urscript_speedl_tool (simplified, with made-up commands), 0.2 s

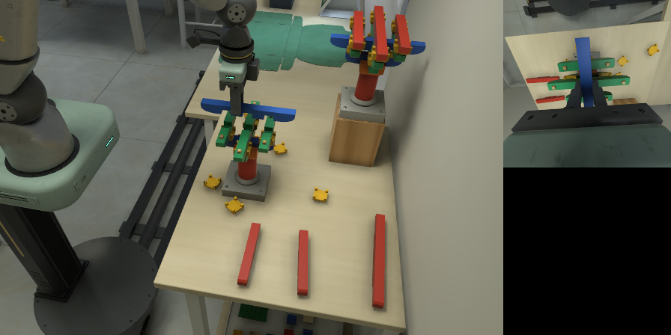R -27 527 728, 0 100 0, 18 0 98, 19. Base. Camera 1524, 1 70 71, 100 -1 0

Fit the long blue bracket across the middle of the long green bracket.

speedl(in_tool([0.007, 0.003, 0.032, 0.02, -0.02, 0.00]), a=5)
rq_move(254)
set_base([0.000, 0.000, 0.00])
